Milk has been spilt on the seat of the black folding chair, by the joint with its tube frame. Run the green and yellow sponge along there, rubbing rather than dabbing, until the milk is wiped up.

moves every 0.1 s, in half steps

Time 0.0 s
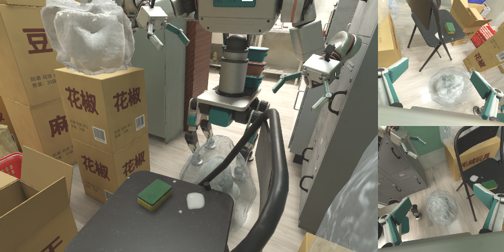C527 R490522464564562455440504420144e418507568 L593558421433566466446488583144e664556511

hold
R504504499498502499500 L483502505505502503500e508496490
R508510500496504499500 L456506512512506505496e515488473
R515520500493506498500 L422510519521508507500e521480449
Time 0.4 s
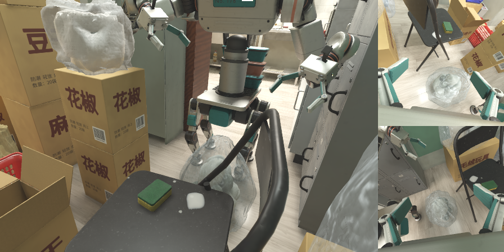C527 R491523464564561453439503421144e418508569 L589558422431566470448484584144e665556510

R516522500493506496500 L396512522527510509492e502484433
R521528501490508494500 L380516524531510508500e470494427
R523528500488510493500 L369516521531512508496e452498422
R525532501488510493500 L367514514528510505500e439498419
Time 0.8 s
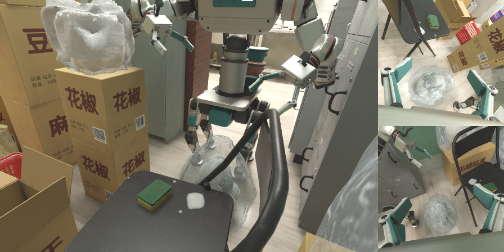C527 R494527464563556446435501424144e419513572 L568561426427567487454467582132e662554497

R527534501488512493500 L365514506525508501495e438490411
R529538498485512492500 L366514495522504496500e431482407
R531540500485512492500 L367512483517500493494e430470397
R532540502483512492500 L373508466511496487500e430454389
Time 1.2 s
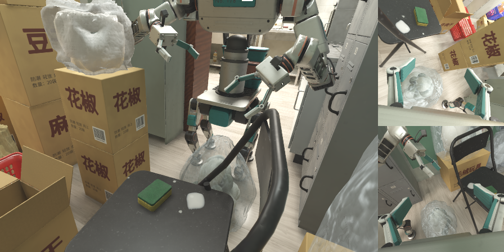C527 R499534464561548438430498429144e422520578 L544563425429570497455457578121e651551481

R534540501485512492500 L377508451503490481494e426440381
R534540501483514492500 L385506434497484474500e420424381
R532540502485514492500 L394504423490480472494e411412386
R532538502485512492500 L403502412485476469500e403402394
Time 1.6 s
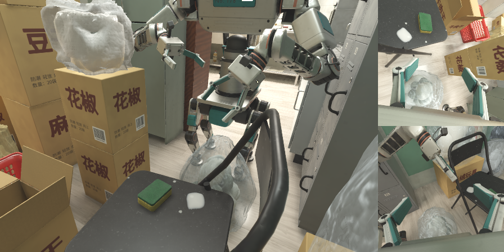C527 R505541464558539429424495435144e428530584 L525565414441580491442466574108e637539460

R529538500485512492500 L413502408483474467494e395394404
R529536500485512492500 L414500407482472465500e380388419
R527534501486512494500 L414500407482470465495e365382438
R525530499488510493500 L412498414483472469500e350382460
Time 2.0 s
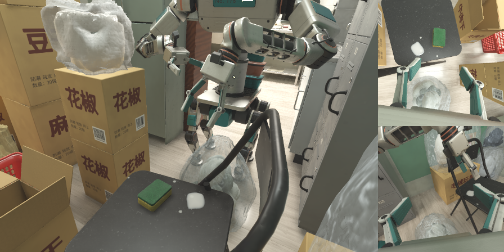C527 R510547464555530422420493441144e436539589 L510566398461589475426486566097e617520445

R521530501488510495500 L410498421487474475500e342386485
R518526499490508494500 L414500436492480479497e345400509
R517524502491508496500 L423500453496484485500e352420528
R513516501 L442498470497490490500e387444535
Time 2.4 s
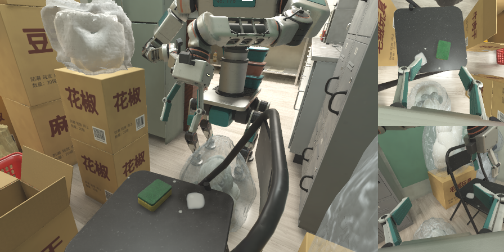C527 R514552464552524418417492446144e444546593 L496566388476592468418499557094e590502445

R509510502498504499500 L467496484
hold
hold
hold
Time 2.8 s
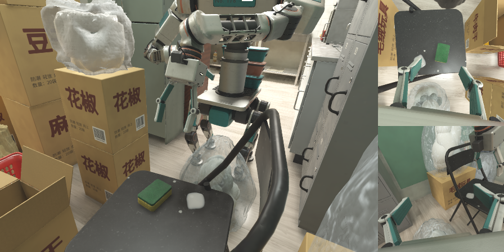C527 R514553464551523417416492447144e446548595 L493566386477592467417500556094e581498448

hold
R500506500 L499506502
R501520502e512524505 L501526504502500499500e503514489
R501540502501500498500e521548509 L502548506e510532475
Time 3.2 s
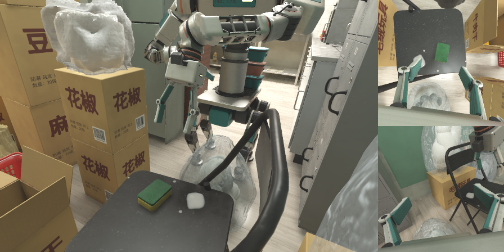C527 R514554464551523417416492447144e447548595 L493568387477592467417500556094e581499448

R503558503503500497500e530572510 L504568505503500497500e516550460
R501566502503500497500e530578510 L502576501e518562453
R502566501e527578509 L501574502502500499500e516564454
R501560502e523574508 L501566502502500499500e518562453
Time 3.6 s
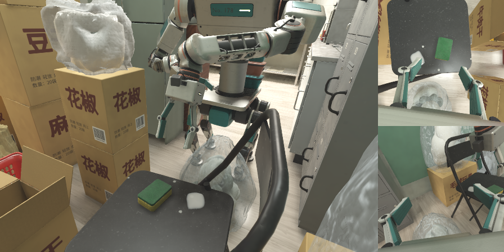C527 R515566465551524418416495446144e452561597 L493582388479592468417500556094e584509441

R501558502500500500500e520572505 L501560502e516560454
R500552500e520570505 L502556501e516560454
R502548499e518568503 L501548502e515558456
R500546500e517564502 L499546498e514556459
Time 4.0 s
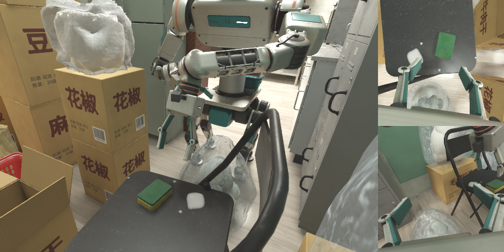C527 R515576465551524418416495446144e455573598 L494592388479593469417500556094e587520433

R500548500e518564503 L499546498e510554462
R500546500e518562503 L499544498e510554462
R499544498e517562502 L499540498e509552464
R499542498498500501500e517560502 L499536496498500501500e509550466
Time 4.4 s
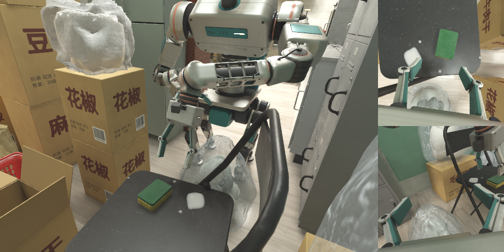C527 R515583465551524418416495446144e458584599 L494599388479593469417500556094e589530427

R497538497e518558499 L497532497e508548469
R499536496496500501500e518558499 L496526495497500503500e506544469
R496524495e519556495 L496514493e507536471
R496512495497500503500e517540495 L496502493497500503500e504520478
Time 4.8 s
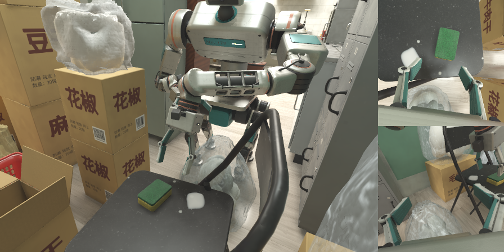C527 R514590465551523417416494446144e461594598 L493604387478592467417500556094e591538421

L496492493
L499490496498500501500
L501500502
hold
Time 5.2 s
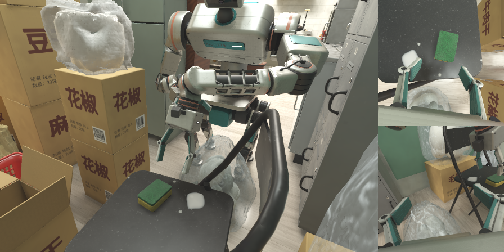C527 R514590464551523417416492446144e462597598 L493603386477591466417500556094e591538420

hold
R500500500 L498504499
L486516487e481498505
L470528473e459492511
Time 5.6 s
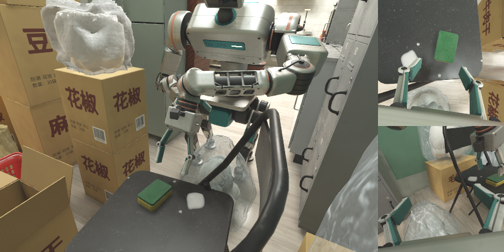C527 R514590464551523417416492446144e462597598 L491604385477591466417500556094e590538420

L455546456e433490520
L446556446e418502533
L453564449
L466566460500500500491
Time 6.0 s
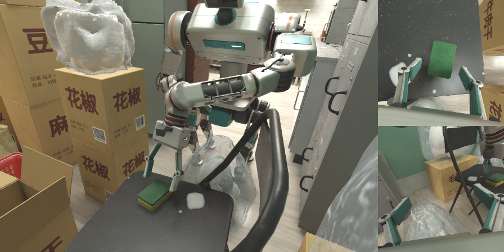C527 R514590464551523417416492446144e462597598 L483614377478592467417500556094e577538425

L481558474
L487542483
L494526491
hold
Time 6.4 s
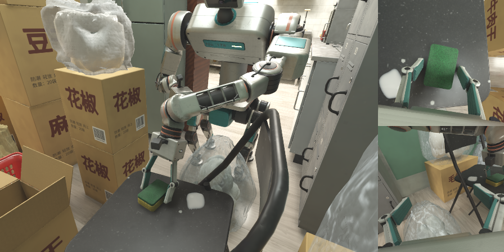C527 R514590464551523417416492446144e462597598 L481620374478592467417500556085e570541430

hold
L500502500498502501462
hold
hold
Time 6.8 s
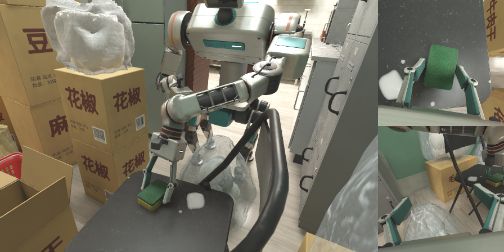C527 R514590464551523417416492446144e462597598 L481621374477591466417500556067e570542430

hold
hold
hold
hold
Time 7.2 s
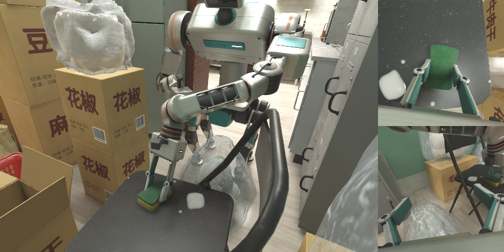C527 R514590464551523417416492446144e462597598 L481620374477591466417500556049e570542430

L500502500500498500497
hold
hold
hold
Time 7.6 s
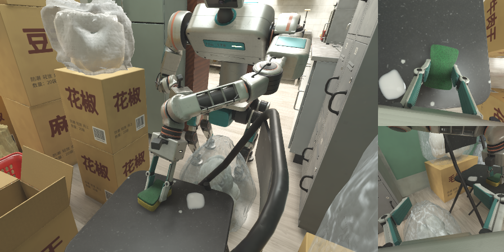C527 R514590464551523417416492446144e462597598 L481620374478591466417500556049e570542430

hold
hold
L502496499502496499500
L502490499502488499500
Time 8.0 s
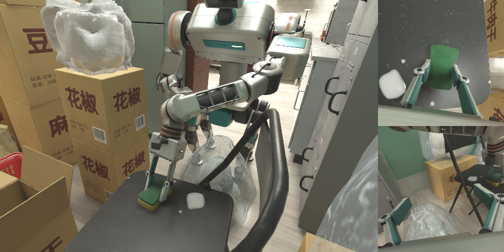C527 R514590464551523417416492446144e462597598 L481620374478591466417500555049e570542430

L502482499502478499500
L504476501500470500500
L509472504500464500500
L517474508500458500500e491472496
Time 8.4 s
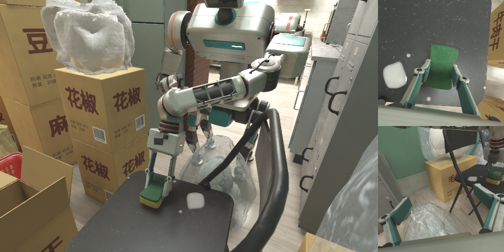C527 R514590464551523417416492446144e462597598 L482616374484592463408500539048e568539431

L522482511500456500500e493474496
L528490513500454500500e495474495
L531502514499454498500e490480501
L533506514499454498500e488486503
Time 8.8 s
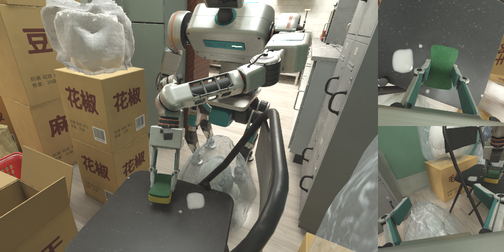C527 R514590464551523417416492446144e462597598 L487615376495591460401500512048e568535430

L529508515499458498500
L526508512500462500500
L521506509500470500500
L516506506500476500500
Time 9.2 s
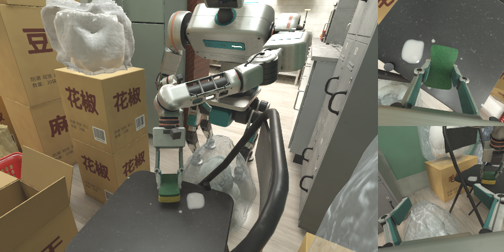C527 R514590464551523417416492446144e462597598 L491616378504591460401500490048e566534431

L510504506
hold
L501502502502498499500
hold
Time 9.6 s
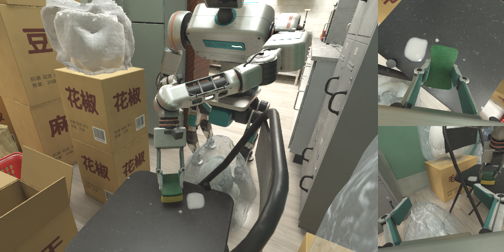C527 R514590464551523417416492446144e462597598 L492616378506591460401500486048e565535431

hold
hold
L500502500
L500516500
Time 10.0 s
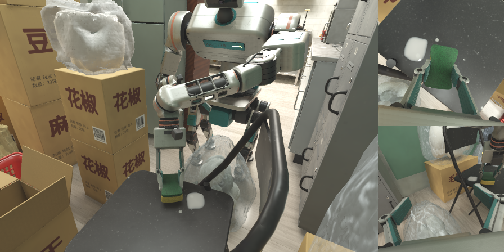C527 R514590464551523417416492446144e462597598 L492617378506592460401500485048e565535431

L504532499498500499500
L517532495
L536520488
L558502478
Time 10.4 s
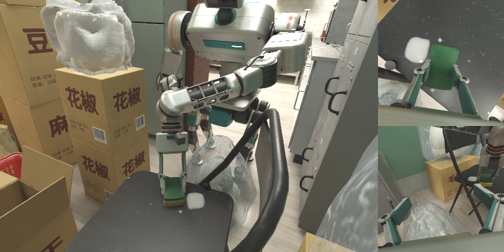C527 R514590464551523417416492446144e462597597 L494621378506591459401500485049e566537431

L578502473
R500502500 L587500470
L589502469
L578502474
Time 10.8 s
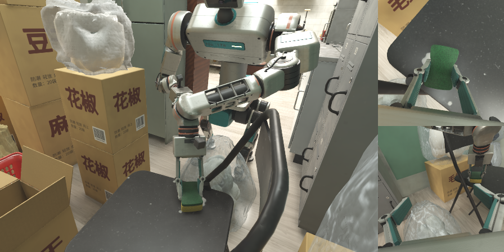C527 R514590464551523417416492446144e462597598 L509621373506591459401500485049e581536423

L559504480
L518502491
L478502502
L439502513
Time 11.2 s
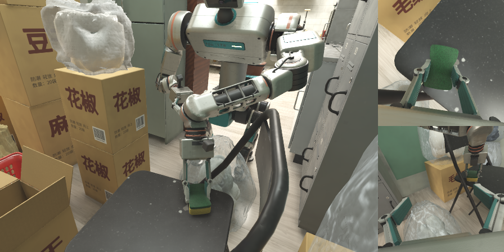C527 R514590464551523417416492446144e462597598 L512621371507591459401500485049e586535421

L418504518
L417504521
L432502517
L474502505
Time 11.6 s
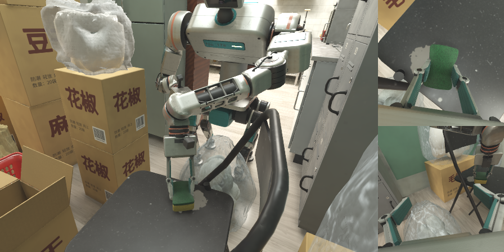C527 R514590464551523417416492446144e463597598 L500621374507591460401501485049e572537428

R500500500 L517502493
L557502480
L578502473
L578502473
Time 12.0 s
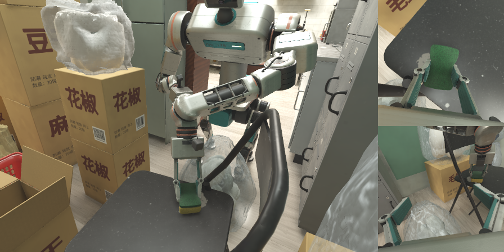C527 R514590464551523417416492446144e462597598 L508621371506591459401500485049e578536424

L565504478
L526504495
R500500500 L487504512
L448504529
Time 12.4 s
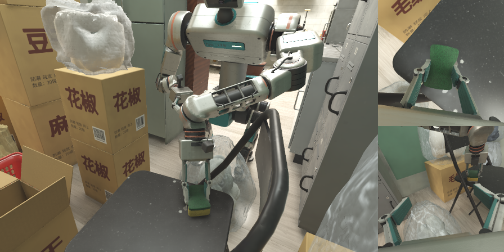C527 R514590464551523417416492446144e463597598 L512621370506591459401500485049e585536421

L426504541
L424504541
L437504536
L478502517
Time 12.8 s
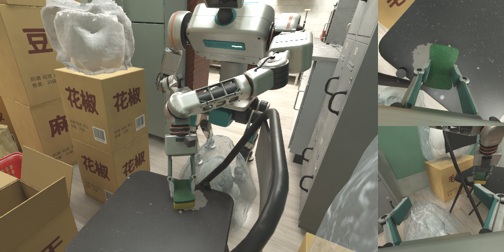C527 R514590464551523417416492446144e463597598 L501621376507591459401501485049e574536427

L518502499
L557502482
L580504474
L582504473
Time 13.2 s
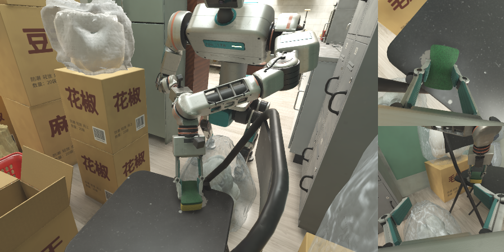C527 R514590464551523417416492446144e462597598 L509621374506591459401500485049e581536423

L570504477
L548502479
L531504477
L518504476
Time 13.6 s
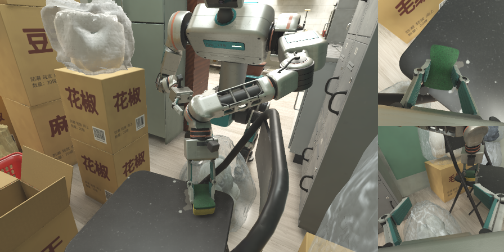C527 R514590464551523417416492446144e462597598 L517621370506591459401500485049e590535419

L511504478
L496502486
L479504499
L458504512
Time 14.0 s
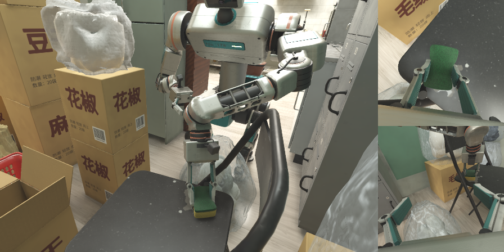C527 R514590464551523417416492446144e463597598 L516621368507591460401501485049e589535420

L442504522
L427502528
L420504532
L415504531
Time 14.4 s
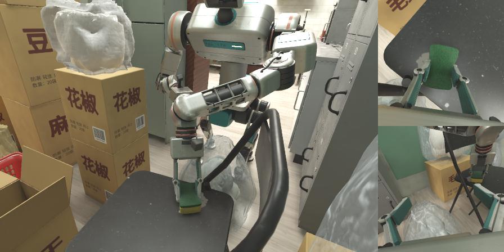C527 R514590464551523417416492446144e463597598 L504621372507591460401501485049e578536424

L415504531
L419502530
L425502529
L438502525
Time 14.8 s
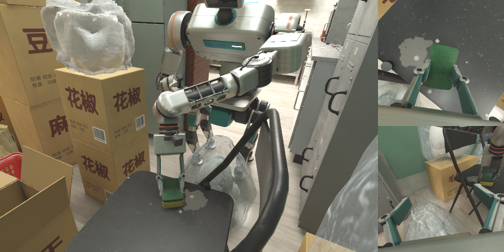C527 R514590464551523417416492446144e463597598 L491621377507591460401501485049e563537434

L459504517
L476504511e478512527
L481504507
L485504506501500502500
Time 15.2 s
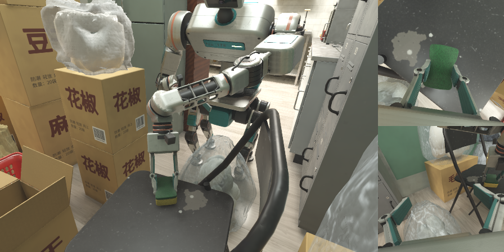C527 R514590464551523417416492446144e463597598 L487621379507591460401501485049e556539440

L489502505
hold
hold
L498498501500506500500
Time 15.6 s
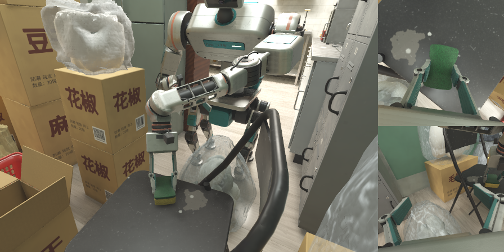C527 R514590464551523417416492446144e462597598 L486621379507591459401501485049e555539441

L496494501500512500500
L496488501501520502500e537484461
L496482501501526502500
L497476497501534502500
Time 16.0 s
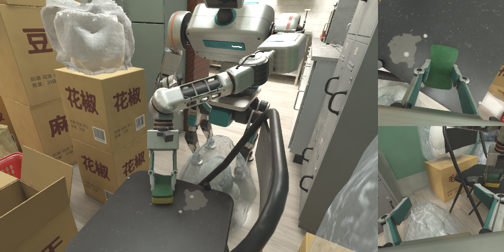C527 R514590464551523417416492446144e462597598 L486619379501591459400500497048e560537436

L497476497502540499500
L491474490502542499500
L488478487500544500500
L483484482501544502500
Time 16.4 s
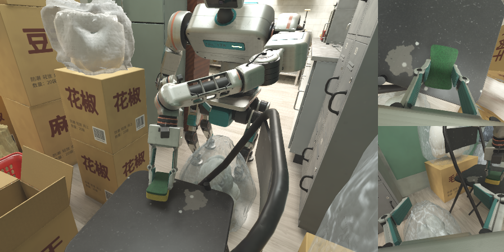C527 R514590464551523417416492446144e462597598 L484615378492591460402500519048e567534430

L482494480501544502500
L482506480501542502500
L485516483500542500500
L489524489500538500500
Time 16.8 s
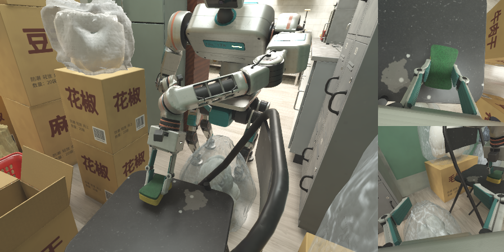C527 R514590464551523417416492446144e463597598 L481615374481591464412500547048e570535428

L492526494500530500500
L495524497501518502500
L499518498
L500514500
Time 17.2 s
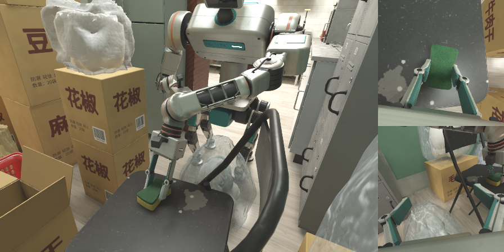C527 R514590464551523417416492446144e463597598 L481619374477591467417499556048e570538429

L501510502
hold
hold
L500502500
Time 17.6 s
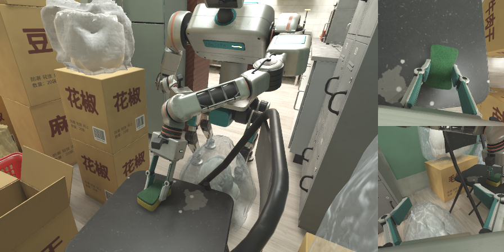C527 R514590464551523417416492446144e463597598 L481620374476591467417499556048e570539429

hold
hold
L500500500499502498540
L502496499499502498540
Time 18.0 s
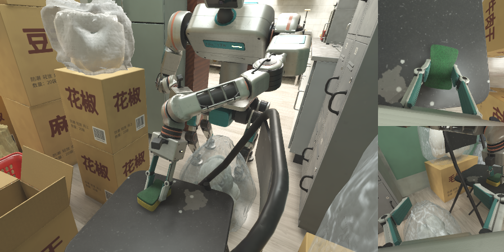C527 R514590464551523417416492446144e463597598 L481620374477591467417499556048e570539429

L505486503499500498540
L508470508500500500540
L513452517500500500532
L517438522500500500528
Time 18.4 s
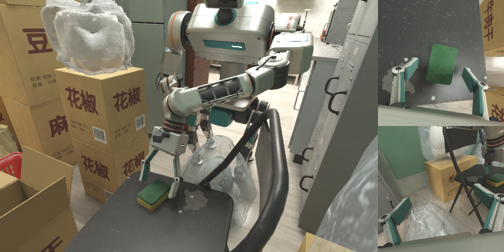C527 R514590464551523417416492446144e462597598 L482615376477591466418500557115e573536426

L520422528
L522414533500500500512
L524412533
L521416532501500498508
